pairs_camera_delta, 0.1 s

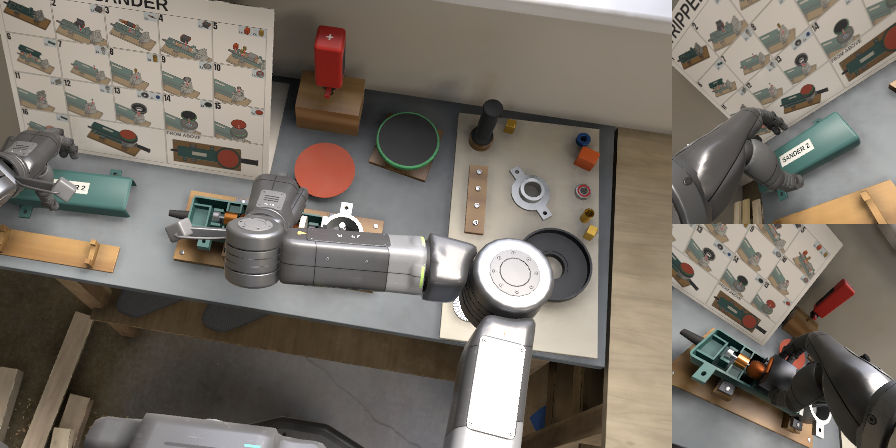R -98 -10 1119, -1 29 96, 16 -94 29, 47, tips 15 16 124, 24 77 125, 6 77 125, -10 42 56, -22 41 51. L -434 -73 1185, -1 37 93, -12 92 -36, 76, tips 15 -1 125, 24 -92 126, 7 -92 126, -10 -40 66, -21 -39 59. Base. Camera 1143, 0 -36 -93

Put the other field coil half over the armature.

R: position x=+0 y=+1 z=+4 rotation rx=+0.4 ry=+0.3 rz=+0.0 grip=-15 thumb thumb_x=+2 thumb_y=+23 thumb_z=-5 index index_x=-1 index_y=-12 index_z=-2 middle middle_x=-1 middle_y=-11 middle_z=-3 ring ring_x=-1 ring_y=+0 ring_z=+1 little little_x=+1 little_y=-1 little_z=+1 | L: position x=+0 y=+0 z=+0 grip=+1 thumb thumb_x=+0 thumb_y=+0 thumb_z=+0 index index_x=+0 index_y=+0 index_z=+0 middle middle_x=+0 middle_y=+0 middle_z=+0 ring ring_x=+0 ring_y=+0 ring_z=-1 little little_x=+0 little_y=+0 little_z=+0 | base forward=+0 left=+0 turn_left=+0.0
